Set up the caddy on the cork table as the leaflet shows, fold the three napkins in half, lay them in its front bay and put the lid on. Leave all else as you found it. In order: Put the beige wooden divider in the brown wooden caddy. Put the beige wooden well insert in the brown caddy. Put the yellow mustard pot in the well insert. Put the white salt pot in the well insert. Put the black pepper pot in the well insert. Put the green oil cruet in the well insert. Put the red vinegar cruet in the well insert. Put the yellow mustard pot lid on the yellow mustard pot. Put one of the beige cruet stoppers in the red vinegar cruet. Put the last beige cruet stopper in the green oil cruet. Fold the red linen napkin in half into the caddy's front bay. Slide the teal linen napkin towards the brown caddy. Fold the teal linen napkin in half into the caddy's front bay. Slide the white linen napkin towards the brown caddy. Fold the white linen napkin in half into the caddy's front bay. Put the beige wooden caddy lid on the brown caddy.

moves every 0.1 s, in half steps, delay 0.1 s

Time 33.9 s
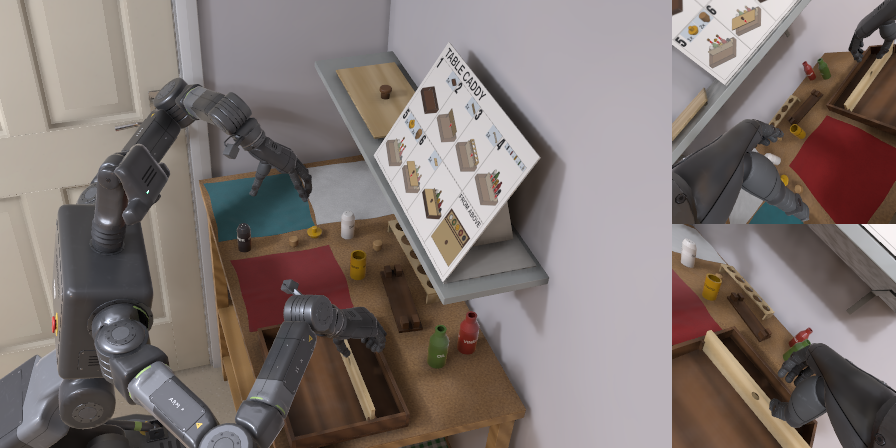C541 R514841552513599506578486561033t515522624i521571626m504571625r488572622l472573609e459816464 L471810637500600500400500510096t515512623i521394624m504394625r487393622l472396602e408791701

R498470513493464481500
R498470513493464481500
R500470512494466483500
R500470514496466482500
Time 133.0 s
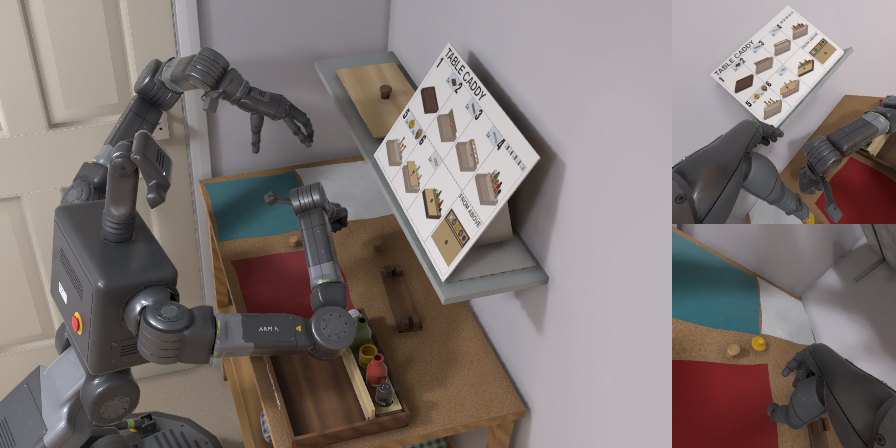C541 R496851650506600497534501594028t515517624i515576625m506543574r490540566l479539560e498834557 L473772631526597497404526510096t515512623i521394624m504394625r487393622l472396602e399773691

R476514595505510508500
R478518589505510508500
R483528574
R485540552502504503500
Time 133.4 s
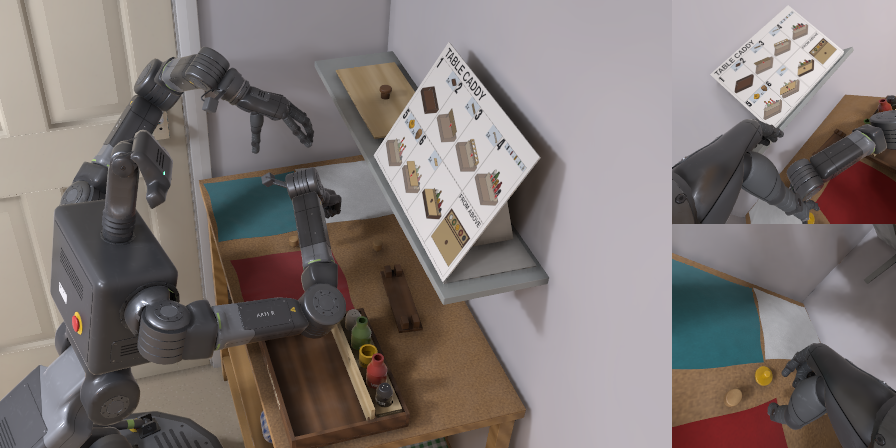C541 R492856667501600499540500592028t515517624i515576625m506543574r490540566l479539560e492835572 L473772631526597497404526510096t515512623i521394624m504394625r487393622l472396602e399773691

R491542531
R493534516
R499520506
hold
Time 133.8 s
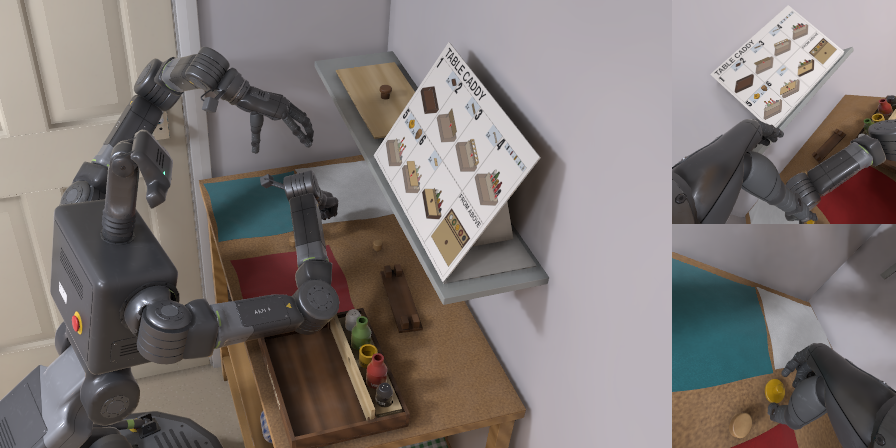C541 R491863672500600499541501591028t515517624i515576625m506543574r490540566l479539560e490838575 L473772631526597497404526510096t515512623i521394624m504394625r487393622l472396602e399773691

hold
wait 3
R500498496
hold
R500498496
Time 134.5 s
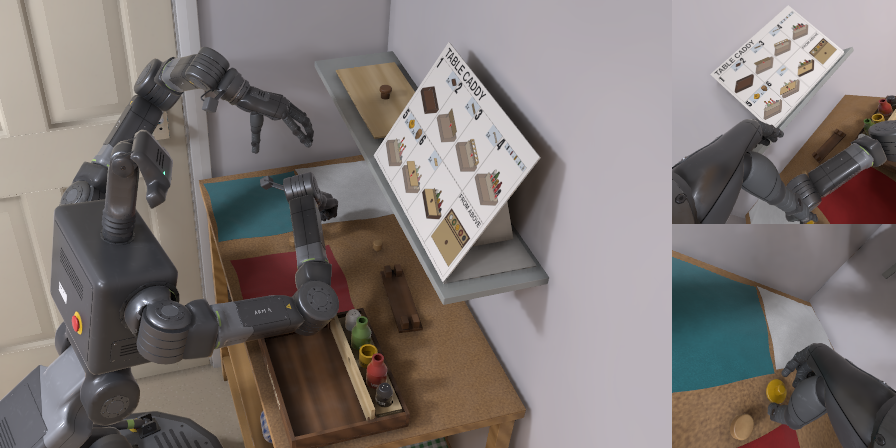C541 R491863672500600500541500591028t515517624i515576625m506543574r490540566l479539560e490839575 L473772631526597497404526510096t515512623i521394624m504394625r487393622l472396602e399773691

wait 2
Rt500505500i500496500
hold
Rt500505500i500496500
Rt500505500i500496500
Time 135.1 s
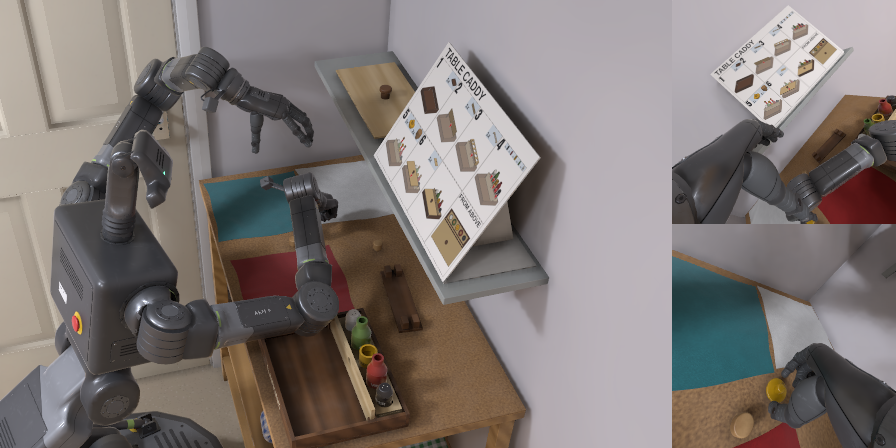C541 R491863671500600500541500591022t515521625i515573625m506543574r490540566l479539560e490839575 L473772631526597497404526510096t515512623i521394624m504394625r487393622l472396602e399773691

Ri500496500
Rt500504500i500496500
Rt500505500i500496500
Ri500496500
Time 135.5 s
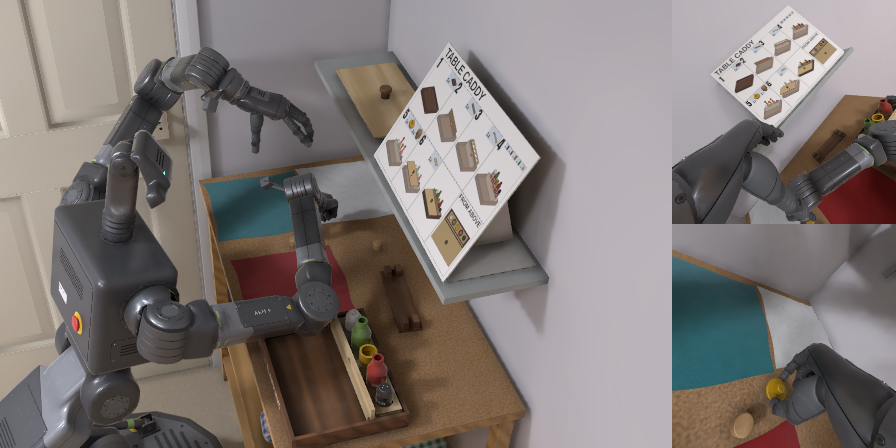C541 R491863671500600500541500591016t515525625i515569625m506543574r490540566l479539560e490839575 L473772631526597497404526510096t515512623i521394624m504394625r487393622l472396602e399773691

Rt500505500i500496500
Rt500505500i500496500
Ri500495500
Rt499505500i500495500
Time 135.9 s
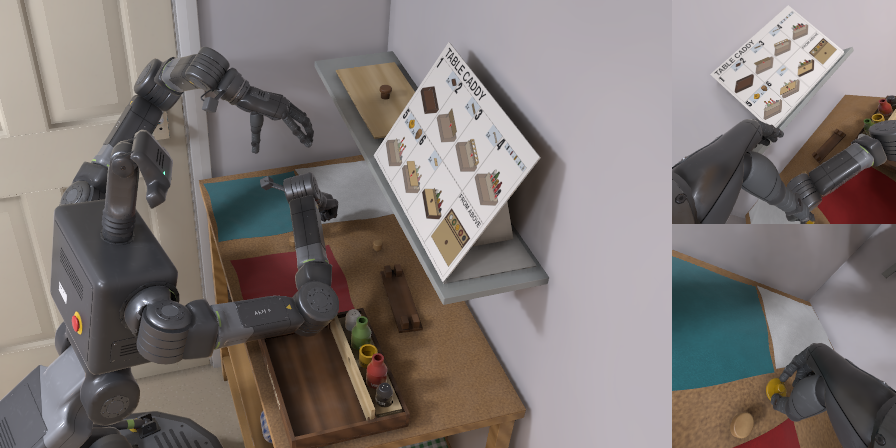C541 R491863671500600500541500591007t516532625i516564625m506543574r490540566l479539560e490839575 L473772631526597497404526510096t515512623i521394624m504394625r487393622l472396602e399773691

Rt499505500i500495500
Rt499505500i500495500
Rt500502499i500498499
Rt501508497i501492497m500500499r500500499l500500499
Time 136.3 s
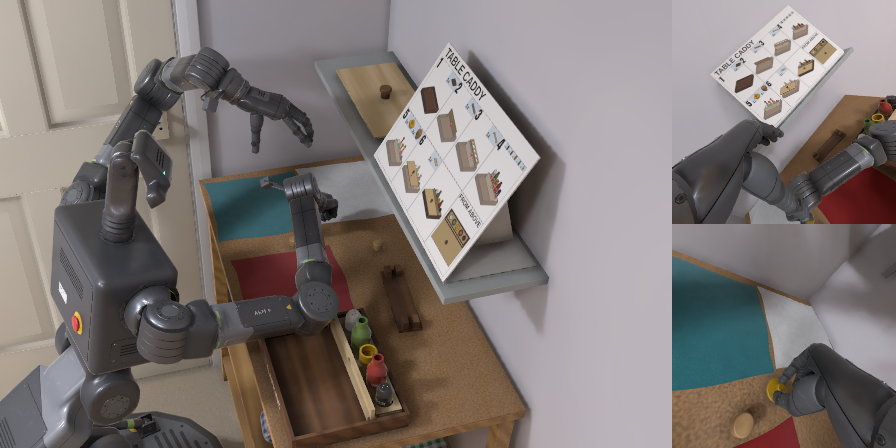C541 R491863671500600500541500591002t515535625i515560626m506543574r490540566l479539560e490839575 L473772631526597497404526510096t515512623i521394624m504394625r487393622l472396602e399773691

Rt502516494i503485494m500500497r500500497l500500497
Rt502520492i503481492l501500497
Rm500500497r500500497
Ri503482493m500500497r500500497l501501498
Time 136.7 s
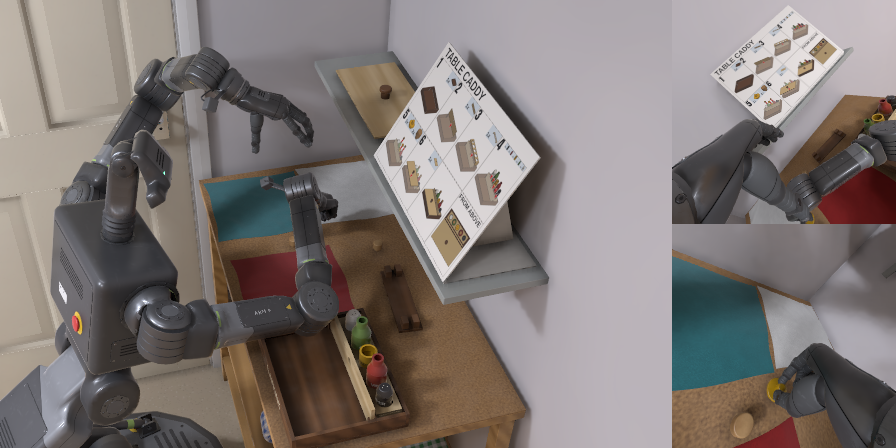C541 R491863671500600500541500591000t515537624i516559625m506544571r490540563l479539557e490839575 L473772631526597497404526510096t515512623i521394624m504394625r487393622l472396602e399773691

Rm500500497l500500498
Rm500500497r500500497l500500498
Rm500500497r500500497l500500498
R501494497
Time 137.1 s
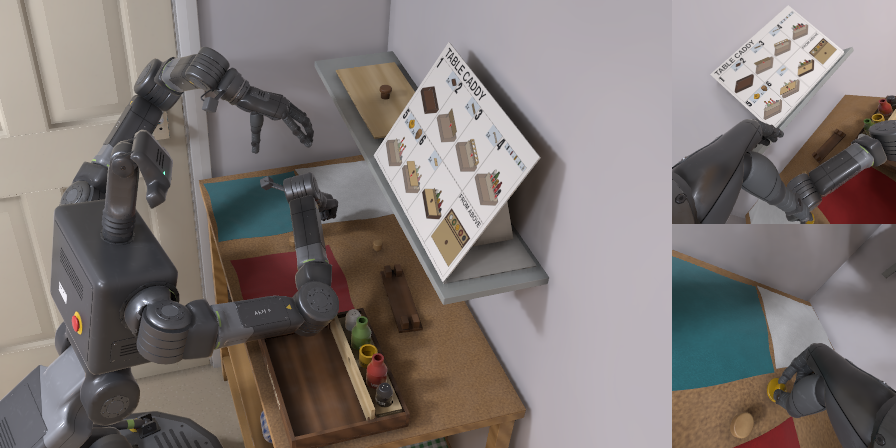C541 R491863671500600500541500591000t515537624i516559625m506544568r490540560l479540554e490839575 L473772631526597497404526510096t515512623i521394624m504394625r487393622l472396602e399773691

R501480494m500500497r500501497l500501498e506484499
R503462489
R505454471t503518493m500500497l500501498
R510456451500502500500m500501498r499501499
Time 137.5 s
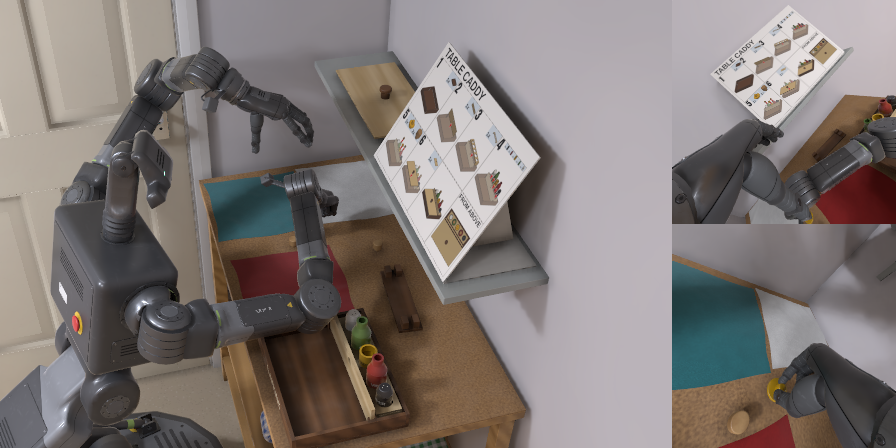C541 R491858669500600500541500591000t515537624i516559625m506544564r491541557l479541552e492835573 L473772632526597497404526510096t515512623i521394624m504394625r487393622l472396602e399773691

R514468432500504500500
R517476421
R518484416500504500500t502518493r500502499l500501500
R519486413
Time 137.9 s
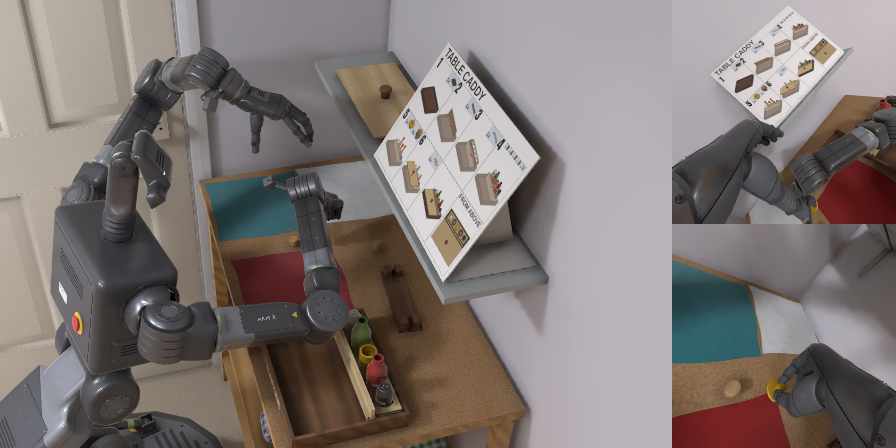C541 R494853657500600500542500591000t515537624i516559625m506545563r490542556l478541551e495835565 L473772631526597497404526510096t515512623i521394624m504394625r487393622l472396602e399773691

R518484416498504501500
R518484416
R517484417498504501500e511496427
R518486416e508496422
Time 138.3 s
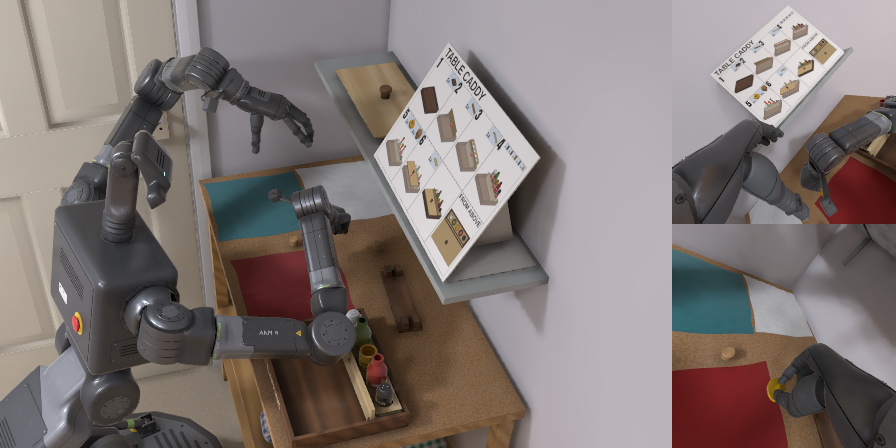C541 R499850639500600500545500589000t515537624i516559625m506545563r490543556l478542551e499836548 L473772631526597497404526510096t515512623i521394624m504394625r487393622l472396602e399773691

R518484416500504500500
R517484417
R517484417500504500500
R518484418
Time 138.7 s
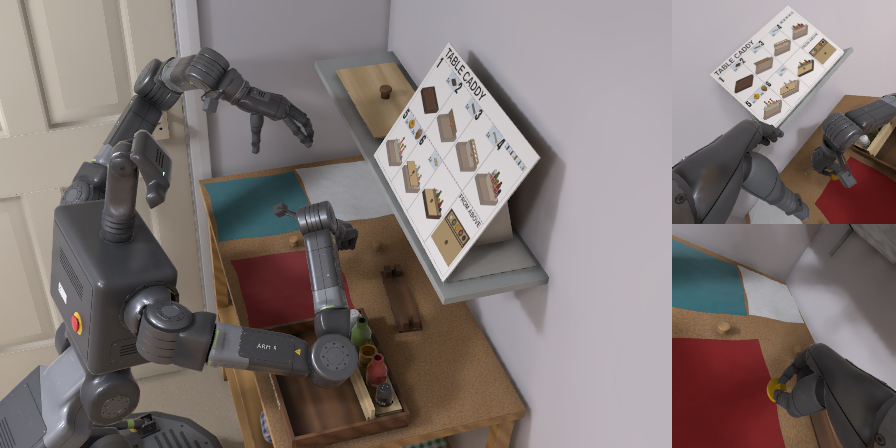C541 R503848623500600500547500588000t515537624i516559625m506545563r490543556l478542551e500836532 L474772631526597497404526510096t515512623i521394624m504394625r487393622l472396602e399773691

R518482418498504501500
R518476418498506501500
R516470419500510500500
R514464423500512500500
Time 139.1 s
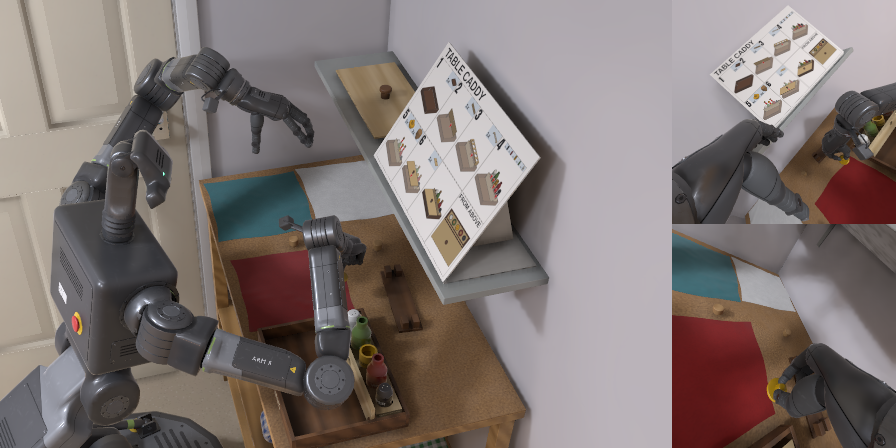C541 R506844607500600500551500586000t515537624i516559625m506545563r490543556l478542551e498834518 L474772631526597497404526510096t515512623i521394624m504394625r487393622l472396602e399773691

R513462426500512500500
R514460423498512501500
R515460425498514501500
R515460425500514500500
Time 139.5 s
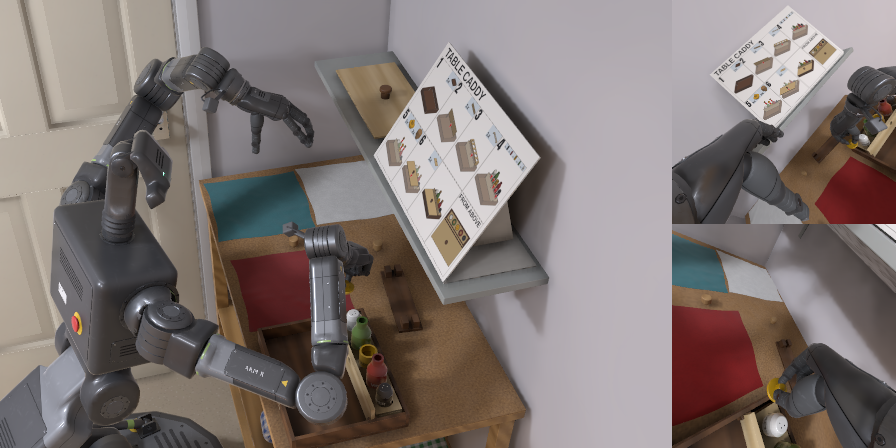C541 R510837592499600500558500582000t515537624i516559625m506545563r490543556l478542551e495830506 L474772631526597497404526510096t515512623i521394624m504394625r487393622l472396602e399773691

R515464425500514500500
R517472421500514500500
R520482422498514501500e465478437
R523492420497516499500
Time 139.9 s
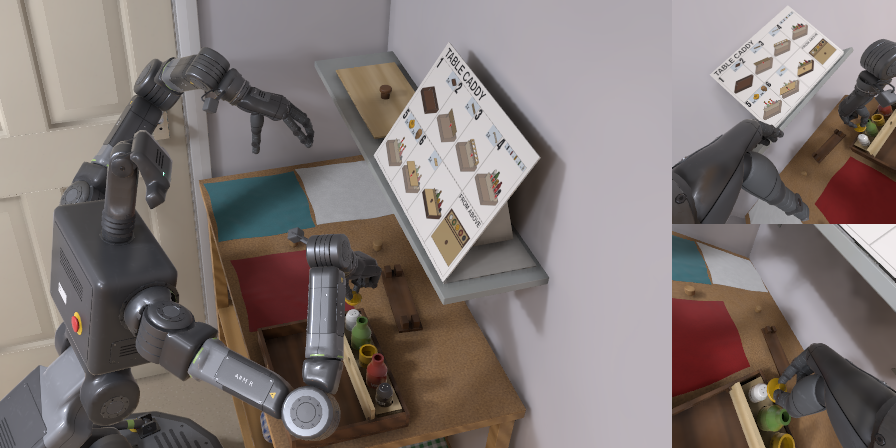C541 R513831577499600500565500576000t515537624i516559625m506545563r490543556l478542551e489827494 L474772631526597497404526510096t515512623i521394624m504394625r487393622l472396602e399773691

R525496419497516499500
R524500421500516500500
R523506427500516500500
R519520439500512500500
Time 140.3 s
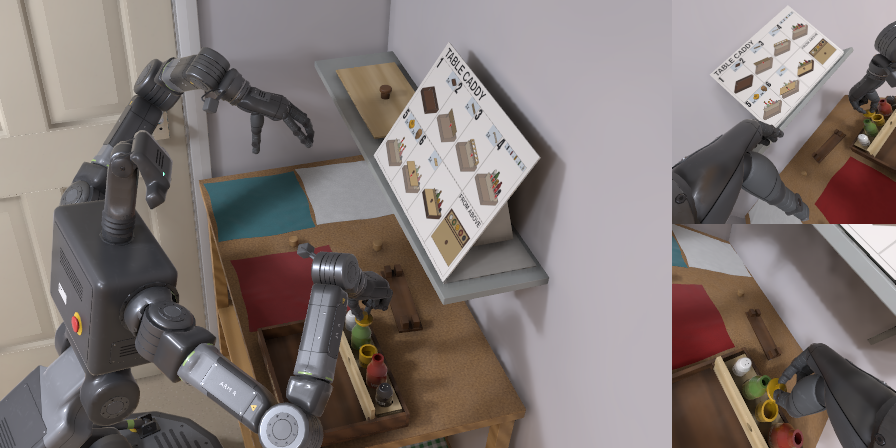C541 R519832562499600500573501568000t515537624i516559625m506545563r490543556l478542551e480823481 L474772631526597497404526510096t515512623i521394624m504394625r487393622l472396602e399773691

R511538465499508498500
R503552486
R497548499
R497536499500500500500
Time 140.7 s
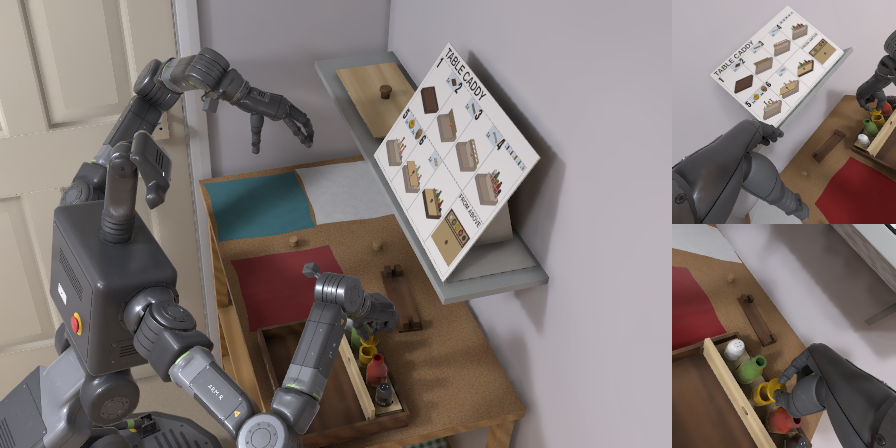C541 R521841557500600499576501565000t515537624i516559625m506545563r490543556l478542551e473821474 L474772631526597497404526510096t515512623i521394624m504394625r487393622l472396602e399773691

R497518502
hold
hold
hold
hold
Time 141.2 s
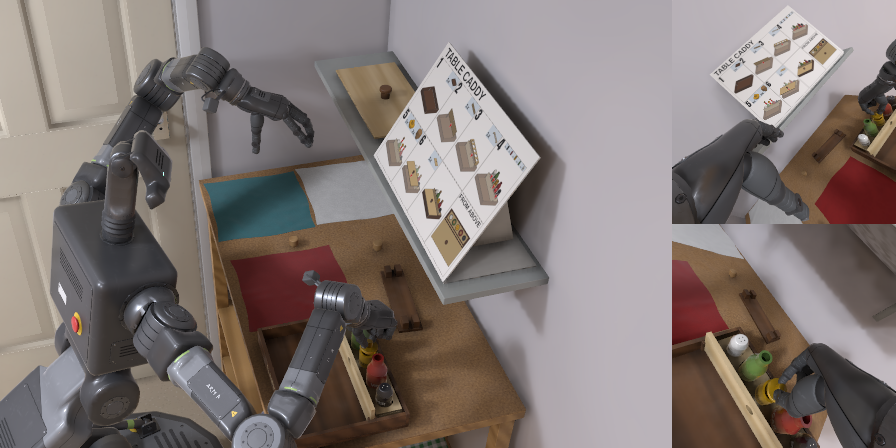C541 R521843557500600500576501566000t515537624i516559625m506545563r490543556l478542551e472820473 L474772631526597497404526510096t515512623i521394624m504394625r487393622l472396602e399773691

hold
R497496502
hold
hold
R498496501
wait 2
R498498501
R497500502
R497502502
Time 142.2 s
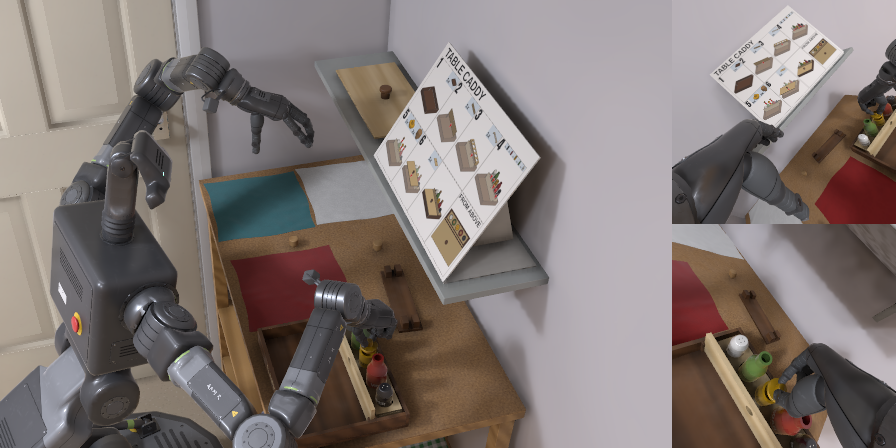C541 R521843557500600500576500566000t515537624i516559625m506545563r490543556l478542551e472821474 L474772631526597497404526510096t515512623i521394624m504394625r487393622l472396602e399773691

R497504502
R498504501
R498504501
R497504499
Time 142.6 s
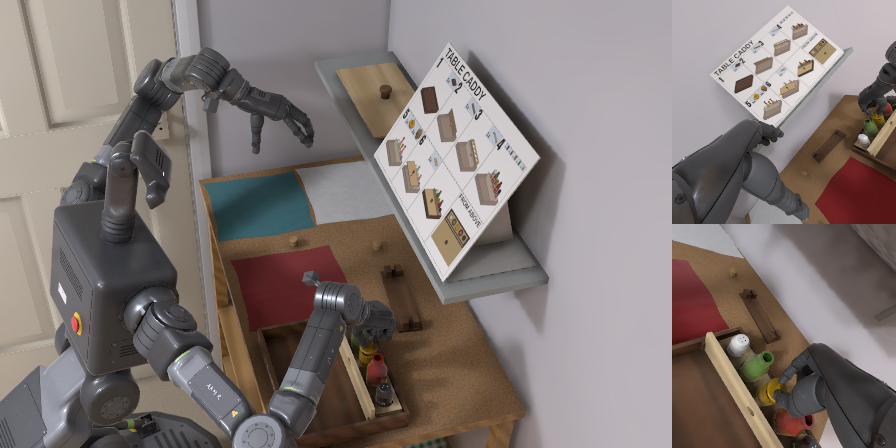C541 R521845558500600500576501566000t515537624i516559625m506545563r490543556l478542551e472821473 L474772631526597497404526510096t515512623i521394624m504394625r487393622l472396602e399773691

R497506499
R497506499
R497506502
R497504502
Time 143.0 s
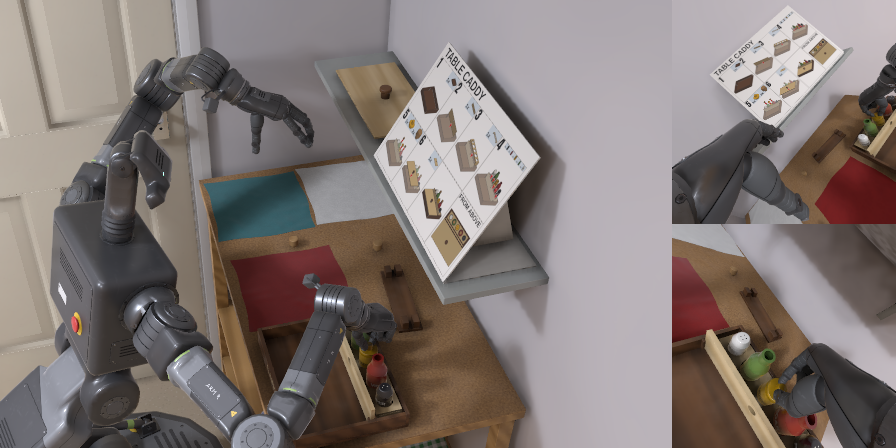C541 R521846557500600500576501565000t515537624i516559625m506545563r490543556l478542551e471820473 L474772631526597497404526510096t515512623i521394624m504394625r487393622l472396602e399773691

R497502502
R498502501
R498502501
R497502499
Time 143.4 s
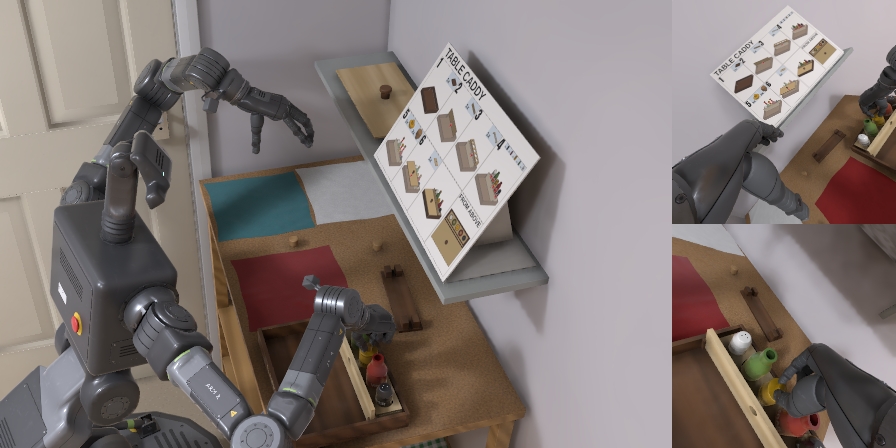C541 R521847558500600500576500566000t515537624i516559625m506545563r490543556l478542551e471820473 L474772631526597497404526510096t515512623i521394624m504394625r487393622l472396602e399773691

R497504499
hold
R498498501500500500500
hold
hold
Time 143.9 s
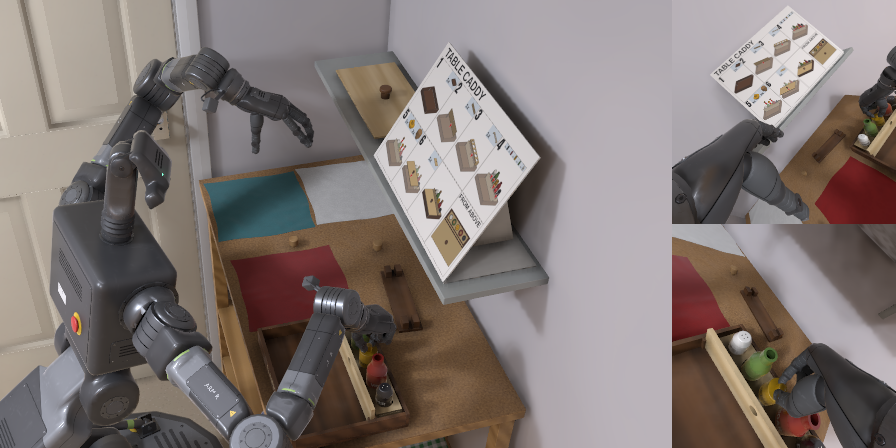C541 R521847558500600500576500566000t515537624i516559625m506545563r490543556l478542551e471820473 L474772631526597497404526510096t515512623i521394624m504394625r487393622l472396602e399773691

hold
hold
hold
Rt503519493i504479492
R497502499t504527488i506472487
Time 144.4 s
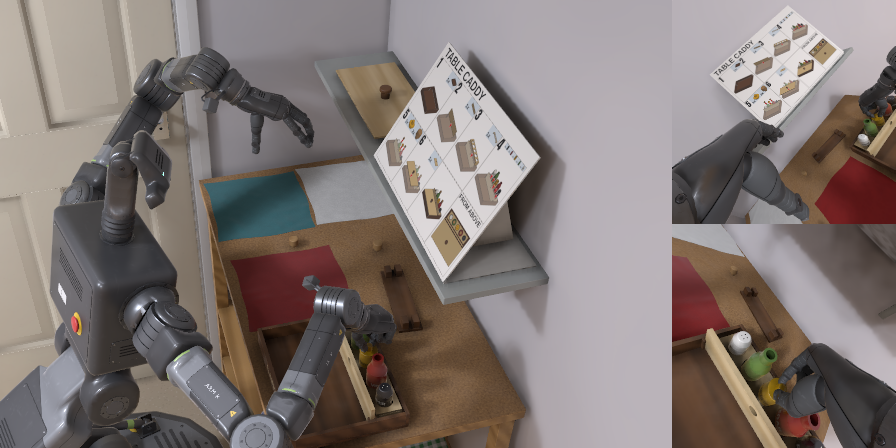C541 R521847558500600500576500566000t515537624i516559625m506545563r490543556l478542551e471820473 L474772631526597497404526510096t515512623i521394624m504394625r487393622l472396602e399773691

R497508499i505472486
R496512500t504529487i504471485
R497514499
R497516499
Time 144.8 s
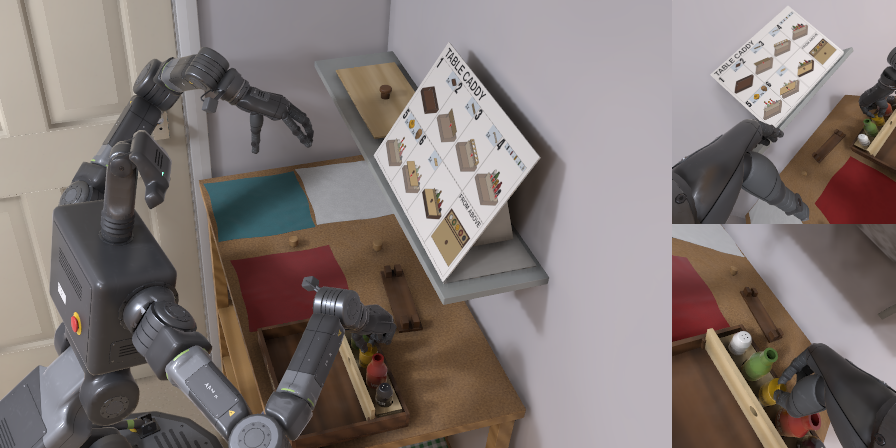C541 R520847558501600501576499565000t514537624i516558625m506545563r490543556l478542551e470820472 L473772631526597497404526510096t515512623i521394624m504394625r487393622l472396602e399773691

hold
hold
R497518499t504529486i505472486
hold
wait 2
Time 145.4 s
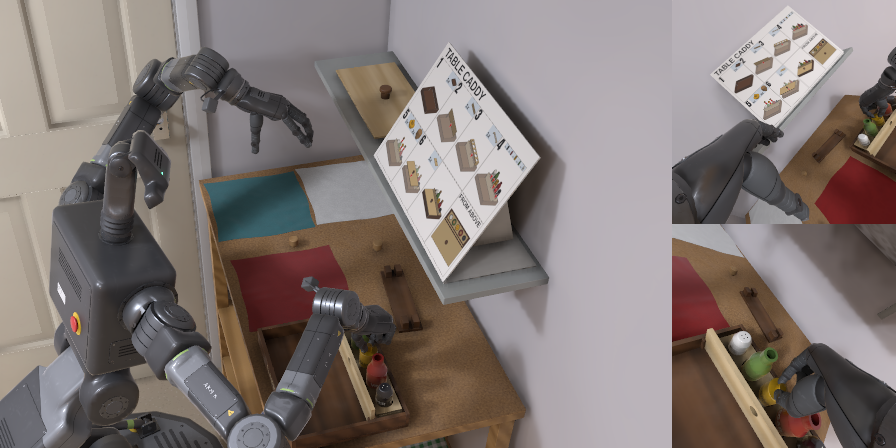C541 R520848558501600501576499565000t515537624i517558625m506545563r490543556l478542551e470820472 L473772631526597497404526510096t515512623i521394624m504394625r487393622l472396602e400773691

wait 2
R498520501t505536481i506465480
R498524501t506537480i507464479
R498528501t506538479i507464478
R497532499
hold
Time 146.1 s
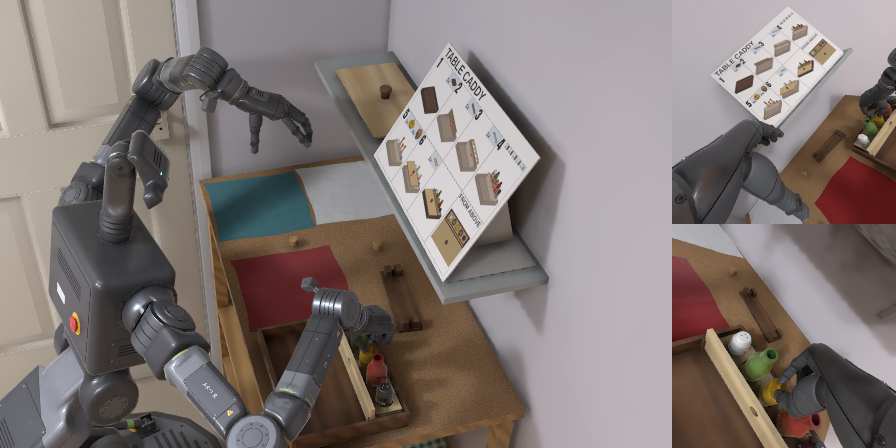C541 R520848558501600501576498565000t514538623i516558625m506545563r490543556l478542551e470820472 L473772631526597497404526510096t515512623i521394624m504394625r487393622l472396602e400773691

R500534500
R500534500
hold
R500536500
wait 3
R500520500
R499504498
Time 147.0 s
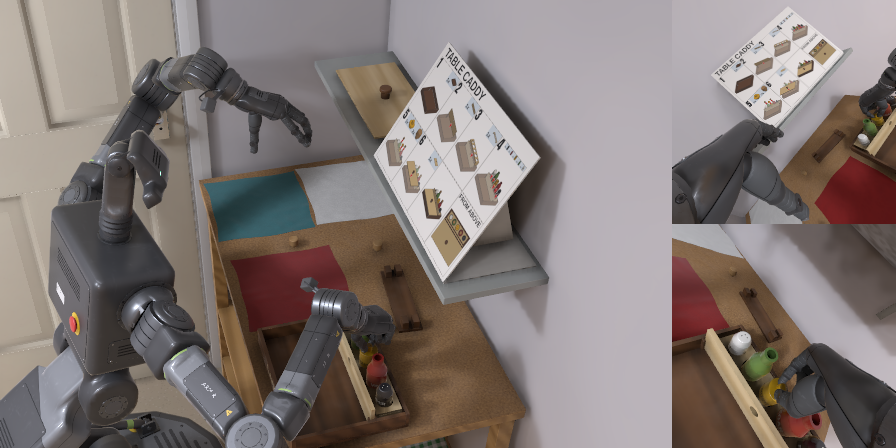C541 R520848558502600501576498565000t514538623i516558625m506545563r490543556l478542551e470820472 L473772631526597497404526510096t515512623i521394624m504394625r487393622l472396602e400773691

R500494500
R497486499
R496484500
Rt507535482i506466481m500500499
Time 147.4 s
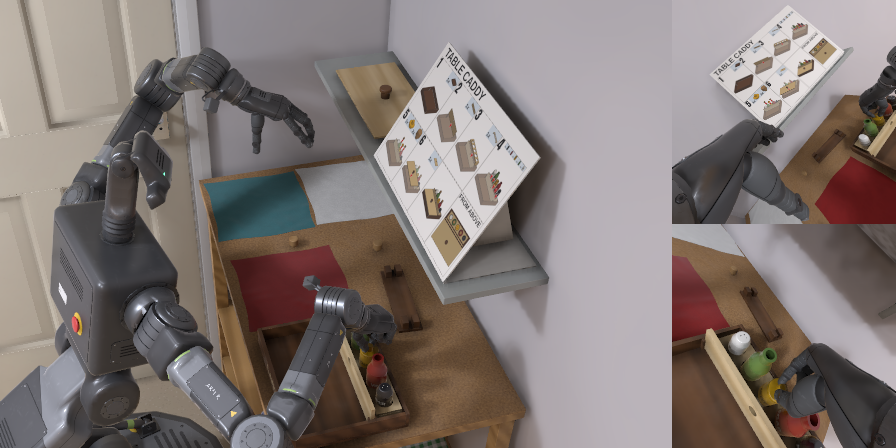C541 R521847557500600500576500565000t512538623i516558625m506545563r490543556l478542551e471820473 L474772631526597497404526510096t515512623i521394624m504394625r487393622l472396602e400773691

Rt509527488i505473487r500500499l500500499
Rt511519493i503481492m500501498
Rt513517495i502485494m500500499
Rt512517494i500484493
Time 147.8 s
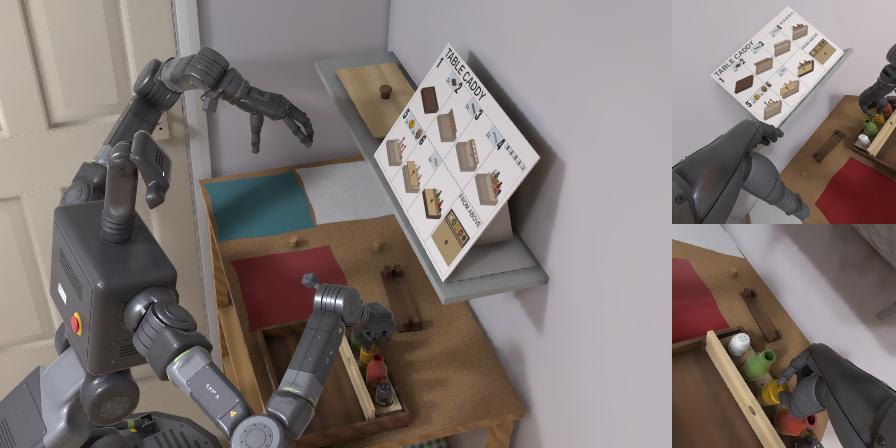C541 R520846557500600500576500566000t509539623i522556625m506546562r490543555l478542550e471820473 L474772631526597497404526510096t515512623i521394624m504394625r487393622l472396602e399773691

R498498501t507515494m500500501
hold
Rt503518493m500500501r500500501
hold
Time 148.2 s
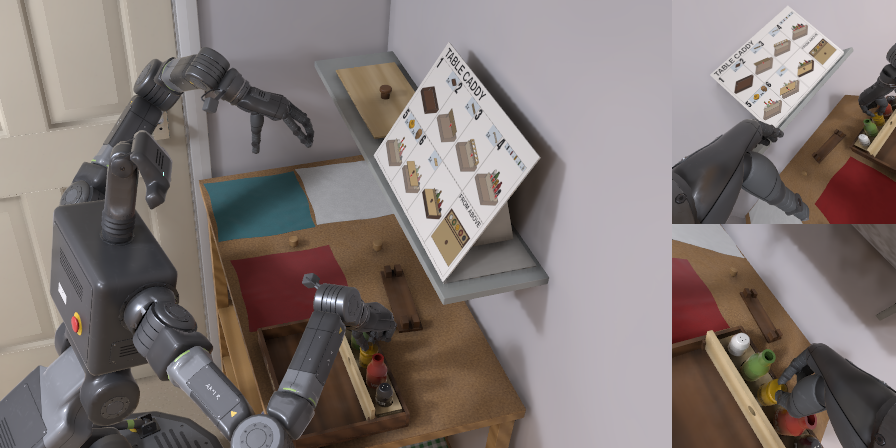C541 R520846557500600500576500566000t512537624i516558625m506545562r490543555l478542550e471820473 L474772631526597497404526510096t515512623i521394624m504394625r487393622l472396602e399773691

R498502501
R499504503
R499506503
R498506501t503518494i503482493l501500501
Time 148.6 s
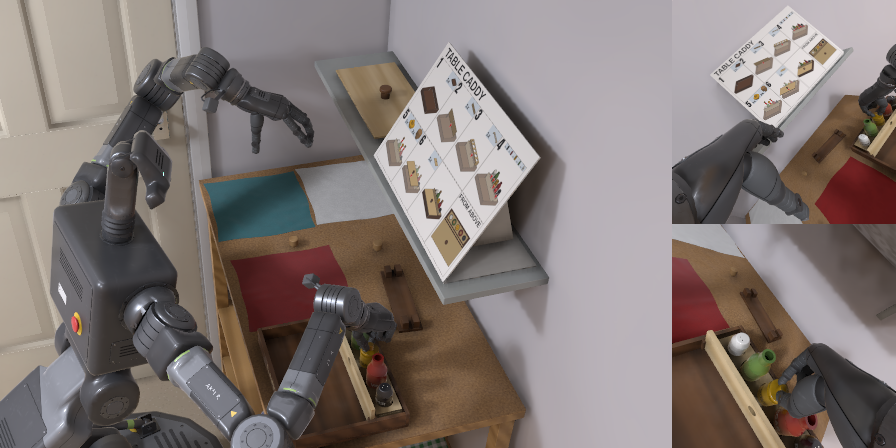C541 R521846558500600500576500566000t511537623i516558625m506545562r490543556l478542550e471820473 L474772631526597497404526510096t515512623i521394624m504394625r487393622l472396602e399773691

R497506499
R497504499
R498504501
R498504501t503519493
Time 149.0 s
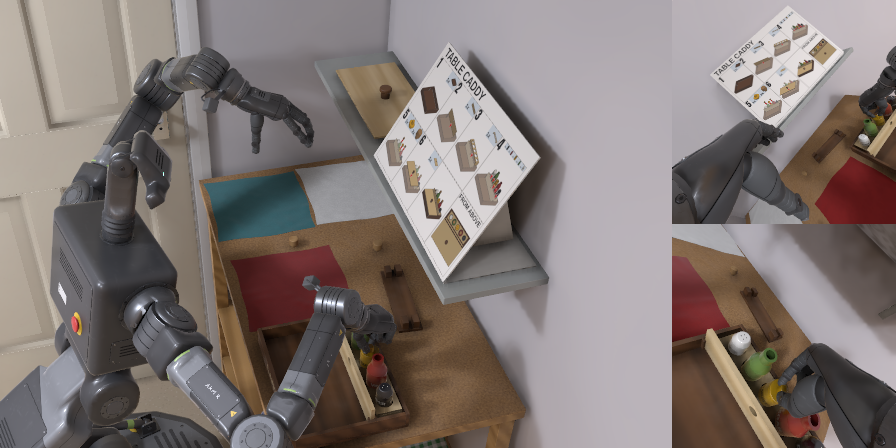C541 R521847558500600500576500566000t509537624i516557625m506545562r490543556l478542551e471820473 L473772631526597497404526510096t515512623i521394624m504394625r487393622l472396602e399773691

R498506501t504523491i504479491
R498498501t505528487i505474487 L498498501
hold
hold
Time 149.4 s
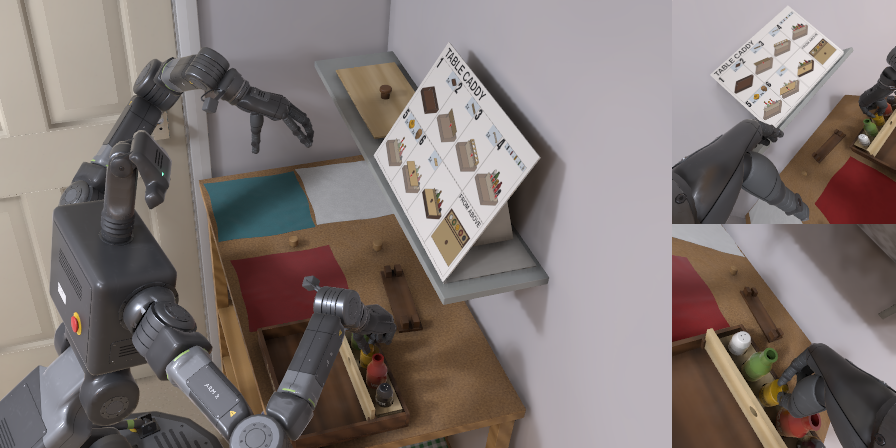C541 R521847558500600500576500565000t507537623i516556624m506545562r490543556l478542551e471820473 L473772631526597497404526510096t515512623i521394624m504394625r487393622l472396602e399773691

R497498499t514524490
Rt509510496i501496498
Rt508506499i500500501
Rt508504499i500501501m500499501l500499500
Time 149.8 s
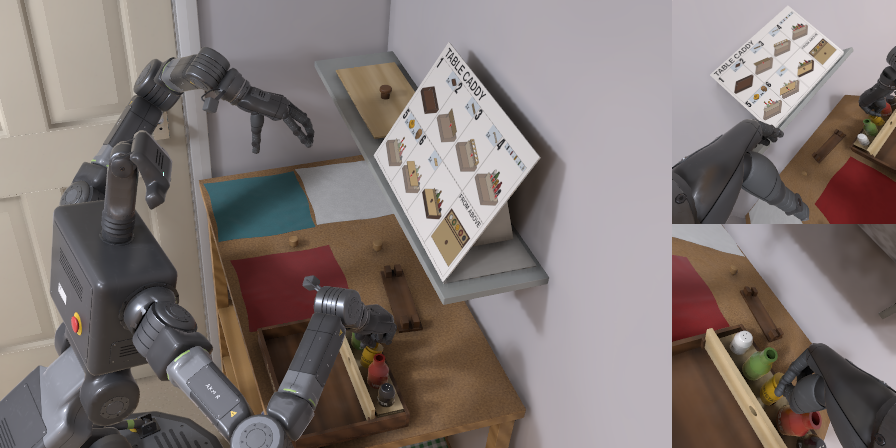C541 R521847557500600500576500565000t509553617i520538617m506545562r490543556l478542551e471820473 L474772631526597497404526510096t515512623i521394624m504394625r487393622l472396602e399773691

Rt506495502i499509504m500498503r500498502l500498502
Rt504480505i498521507m500497506r500499504l501498505
Rt503473506i498528508m500500507r500498508l501498506
Rt504474506i498527508m500500505r500499507
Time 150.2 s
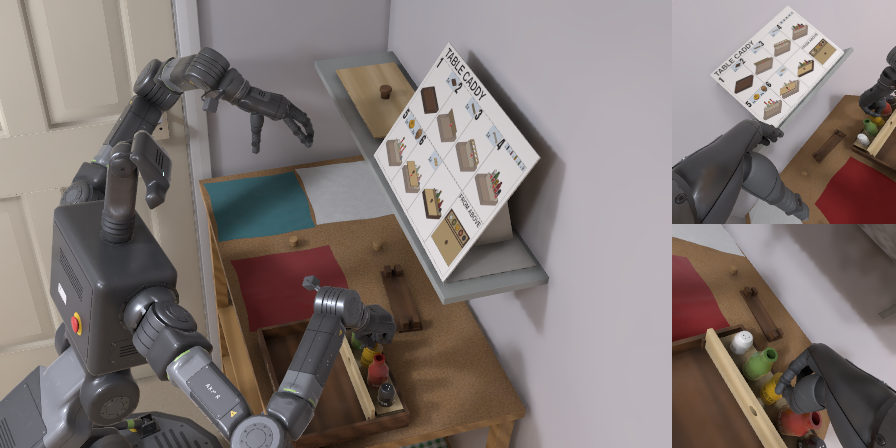C541 R521847558500600500576500566000t509548619i519545620m506543567r490542559l479540554e471820473 L474772631526597497404526510096t515512623i521394624m504394625r487393622l472396602e399773691

Rt505481504m500501506
Rt502493501i499505501l500500502
Rt501498500m500500503r500500501
Ri499500499l500500502
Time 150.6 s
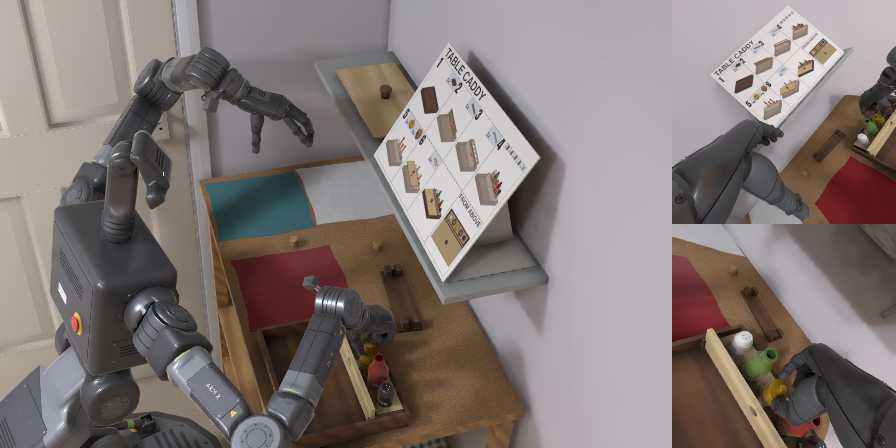C541 R521847558500600500576500566016t514525624i517569626m506544573r490541565l479539558e471820473 L474772631526597497404526510096t515512623i521394624m504394625r487393622l472396602e399773691

Ri499500499
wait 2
R498476501t501498501i499502500
R498454501t501492501i499508500
R498430504499498498500t501492500i499509500
